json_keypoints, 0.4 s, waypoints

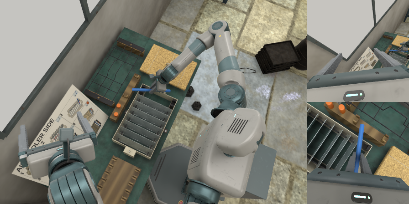R 462 -325 103, 31 13 -94, 38 -92 0, 17. L 576 197 848, 66 -44 -61, -69 -68 -25, 128. Base. Camera 308 267 1460, 8 -36 -93, -92 -39 7
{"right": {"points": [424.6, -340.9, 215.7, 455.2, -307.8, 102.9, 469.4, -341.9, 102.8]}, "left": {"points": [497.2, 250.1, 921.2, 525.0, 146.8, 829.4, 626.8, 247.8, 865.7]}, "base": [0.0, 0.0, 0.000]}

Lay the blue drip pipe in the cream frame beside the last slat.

{"right": {"points": [375.4, -331.0, 201.7, 415.9, -318.8, 88.9, 416.7, -339.1, 88.8]}, "left": {"points": [496.0, 249.9, 920.3, 525.4, 146.4, 829.1, 626.0, 248.6, 865.9]}, "base": [-0.2, -0.2, 0.000]}
